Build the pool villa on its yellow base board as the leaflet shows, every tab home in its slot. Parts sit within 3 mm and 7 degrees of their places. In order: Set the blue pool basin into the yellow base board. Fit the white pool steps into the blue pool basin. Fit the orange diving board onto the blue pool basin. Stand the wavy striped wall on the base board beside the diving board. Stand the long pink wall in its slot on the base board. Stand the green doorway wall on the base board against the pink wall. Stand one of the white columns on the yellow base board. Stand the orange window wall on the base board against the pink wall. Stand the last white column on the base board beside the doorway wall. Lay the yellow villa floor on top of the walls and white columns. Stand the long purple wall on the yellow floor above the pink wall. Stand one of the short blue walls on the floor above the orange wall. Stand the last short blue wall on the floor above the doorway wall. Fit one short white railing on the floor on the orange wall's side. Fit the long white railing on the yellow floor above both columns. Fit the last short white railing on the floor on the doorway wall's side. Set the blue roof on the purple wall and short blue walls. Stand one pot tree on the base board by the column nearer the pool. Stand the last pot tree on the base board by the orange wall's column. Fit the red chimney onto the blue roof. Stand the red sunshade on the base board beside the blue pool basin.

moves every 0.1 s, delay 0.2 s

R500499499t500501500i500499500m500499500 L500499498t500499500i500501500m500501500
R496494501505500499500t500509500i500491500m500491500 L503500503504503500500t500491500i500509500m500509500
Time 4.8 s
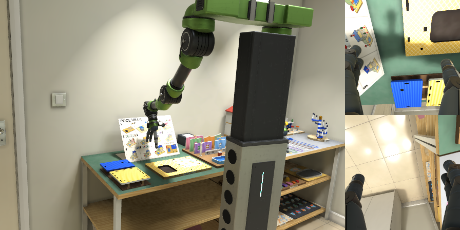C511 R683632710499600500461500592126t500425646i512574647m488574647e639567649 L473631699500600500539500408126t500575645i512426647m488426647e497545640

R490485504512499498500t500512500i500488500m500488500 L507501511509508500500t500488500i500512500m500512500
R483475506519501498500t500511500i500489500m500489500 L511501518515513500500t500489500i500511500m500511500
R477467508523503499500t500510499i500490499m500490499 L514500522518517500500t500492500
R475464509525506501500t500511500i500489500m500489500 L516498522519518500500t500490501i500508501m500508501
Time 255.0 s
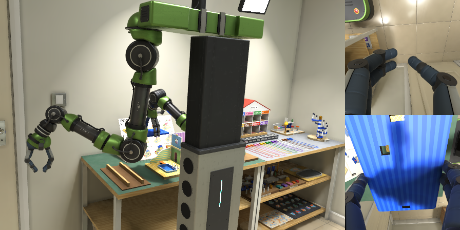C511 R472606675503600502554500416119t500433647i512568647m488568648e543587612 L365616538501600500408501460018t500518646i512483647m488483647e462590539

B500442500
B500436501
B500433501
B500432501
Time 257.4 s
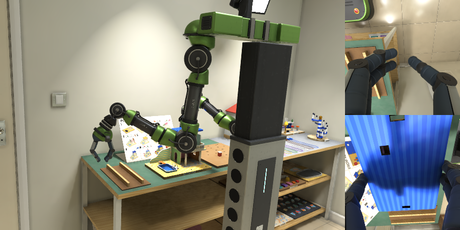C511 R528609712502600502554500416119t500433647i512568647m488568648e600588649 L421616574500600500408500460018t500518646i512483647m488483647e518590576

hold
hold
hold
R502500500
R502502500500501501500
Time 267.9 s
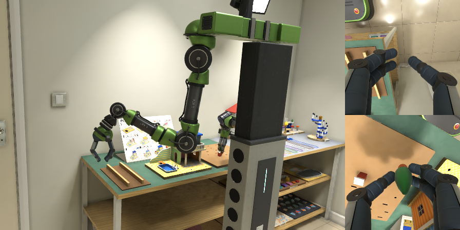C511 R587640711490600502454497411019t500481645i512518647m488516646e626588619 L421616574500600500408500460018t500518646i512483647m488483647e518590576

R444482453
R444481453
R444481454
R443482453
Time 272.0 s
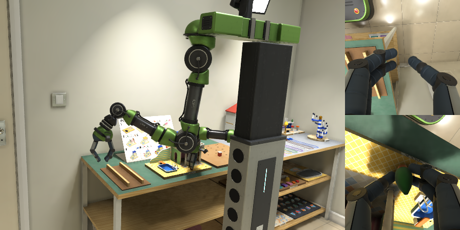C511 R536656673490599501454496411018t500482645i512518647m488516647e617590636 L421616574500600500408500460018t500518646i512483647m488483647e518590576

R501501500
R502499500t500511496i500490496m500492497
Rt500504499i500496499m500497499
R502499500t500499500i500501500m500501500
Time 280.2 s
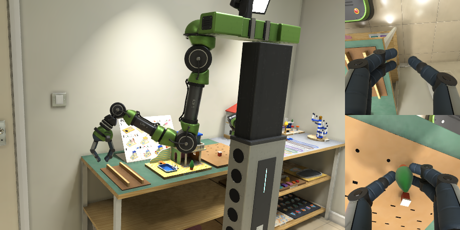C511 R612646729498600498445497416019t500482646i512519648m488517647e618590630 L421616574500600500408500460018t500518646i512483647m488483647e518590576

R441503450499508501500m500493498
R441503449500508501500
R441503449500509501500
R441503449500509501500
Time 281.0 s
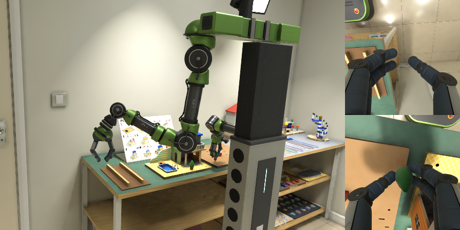C511 R575648700498600498431497428019t500482646i512519647m488517646e626589628 L421616574500600500408500460018t500518646i512483647m488483647e518590576

R480509481
R490506490
hold
hold
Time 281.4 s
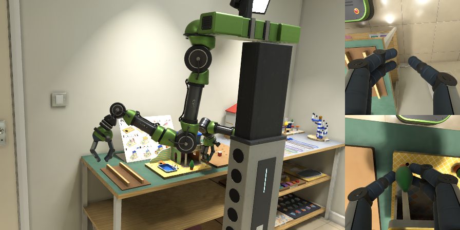C511 R562651690497600498427497432019t500482646i512519647m488517646e623590632 L421616574500600500408500460018t500518646i512483647m488483647e518590576

hold
hold
R500502500
R500504501499500501500
R501506500
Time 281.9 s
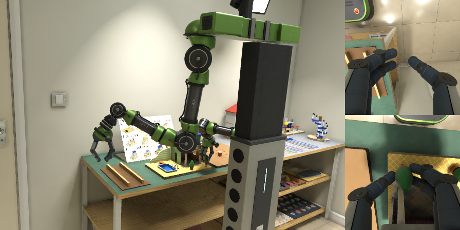C511 R561651689497600498427496432019t500482646i512519647m488517646e623590633 L421616574500600500408500460018t500518646i512483647m488483647e518590576

R501506500
R501505500500500500500
hold
R501501500
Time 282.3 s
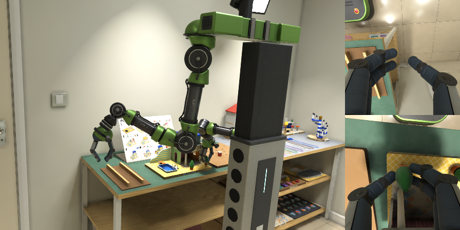C511 R560653689496600497427495432019t500482646i512519647m488517646e623590633 L421616574500600500408500460018t500518646i512483647m488483647e518590576

hold
hold
R501500499t500515495i500485495m500489496
R501502499t500516494i500484494
R501504499
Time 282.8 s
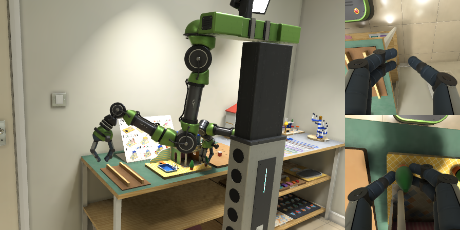C511 R560654689496600497427495432019t500482646i512519647m488517646e623590633 L421616574500600500408500460018t500518646i512483647m488483647e518590576

R501506499m500489496
R500506499
R500507499
R500506499
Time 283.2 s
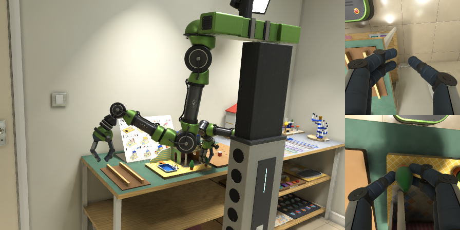C511 R561655689496600497427495432018t500482646i512519647m488517646e623590633 L421616574500600500408500460018t500518646i512483647m488483647e518590576

Rt500514495i500485495m500490496
Rt500516494i500484495m500489496
hold
hold
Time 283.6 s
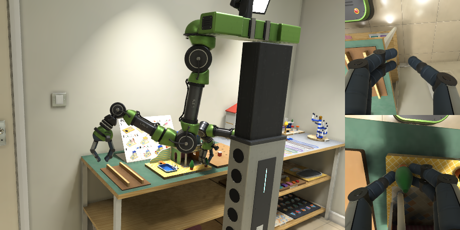C511 R560656689496600497427495432018t500482646i512518647m488516646e622590633 L421615574500600500408500460018t500518646i512483647m488483647e518590576

R501501499
R501500500t500512496i500488496m500492497
Rt500504499i500496499m500497499
R501500500t500499500i500501500m500501500
Rt500498500i500502500m500502500
Rt500497500i500503500m500503500
Rt500496500i500504500m500504500
R502499499t500492499i500507499m500509500
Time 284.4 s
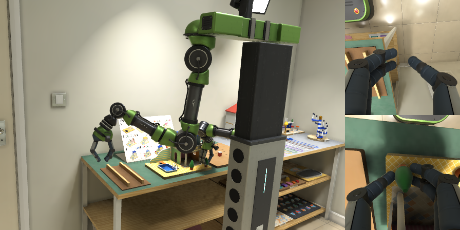C511 R560656689496600497427495432023t500480646i512521647m488518646e622590633 L421616574500600500408500460018t500518646i512483647m488483647e518590576

Rm500507500
Rt500496500
Ri500501500m500502500
R501497500
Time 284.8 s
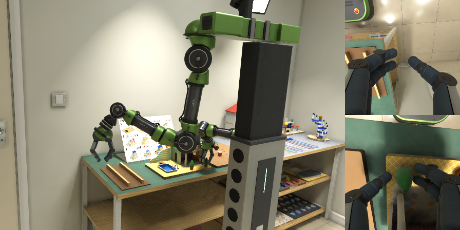C511 R560656689496600497427495432037t500472645i512527647m488525646e622590633 L421616574500600500408500460018t500518646i512483647m488483647e518590576

R501487500
R501474500
R503463502
R507458505
R519463514500502500500
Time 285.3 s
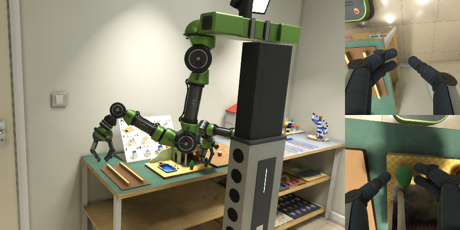C511 R560653689496600497427495432038t500472646i512527647m488527646e623590633 L421616574500600500408500460018t500518646i512483647m488483647e518590576

R533473524500503500500
R545484534500505499500
R552493541500505499500
R553498547500505499500
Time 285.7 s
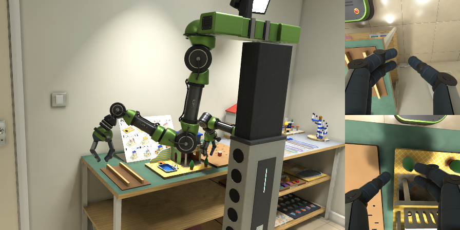C511 R565642692496600497426495433038t500472646i512527647m488527646e624590631 L421616574500600500408500460018t500518646i512483647m488483647e518590576

R550500552501505499500
R542501558501505499500
R534502564501506499500
R524503568501506499500
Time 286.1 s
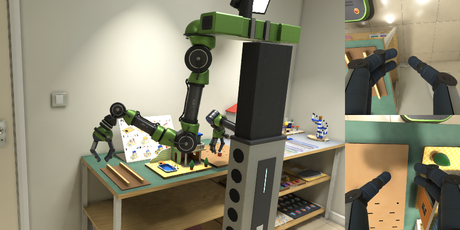C511 R580640705496600497423495437038t500472646i512527647m488527646e623590629 L421616574500600500408500460018t500518646i512483647m488483647e518590576

R516503571501506499500
R510505571501505499500
R506509567501505500500
R504517554
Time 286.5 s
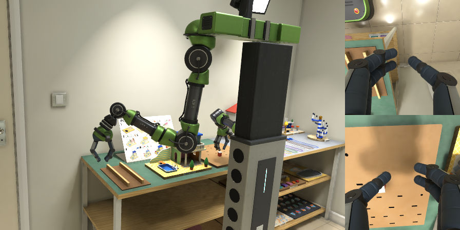C511 R589641724496600497419495442038t500472646i512527647m488527646e616590638 L421616574500600500408500460018t500518646i512483647m488483647e518590576

R503522538501503500500
R502519521
hold
hold
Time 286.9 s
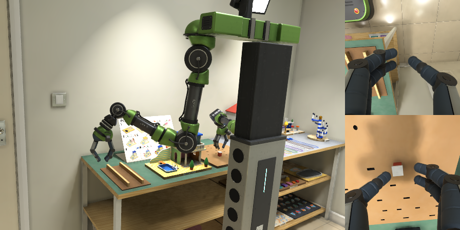C511 R592645742496600497416496445038t500472646i512527647m488527646e610588653 L421616574500600500408500460018t500518646i512483647m488483647e518590576

hold
hold
hold
R501509500
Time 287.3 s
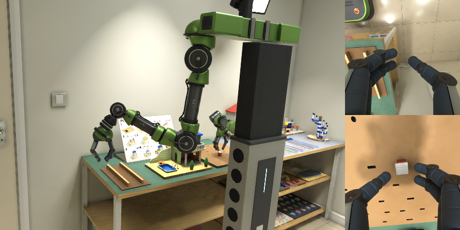C511 R592648745497600498416496446038t500472646i512527647m488527646e610588656 L421616574500600500408500460018t500518646i512483647m488483647e518590576

R501517500
R501523500
R501523499t500505500i500496500m500497500
R501517499t500512500i500488500m500489500
